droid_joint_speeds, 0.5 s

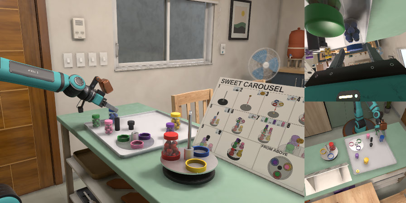R joints -25 -22 131 -36 21 43, 564 181 84, 80 14 -58, -17 98 0, 66. Camera 328 -1010 400, 34 91 -23, 94 -35 0

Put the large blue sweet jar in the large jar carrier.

[0.00, 0.00, 0.00, 0.01, 0.00, -0.01, 0.68]
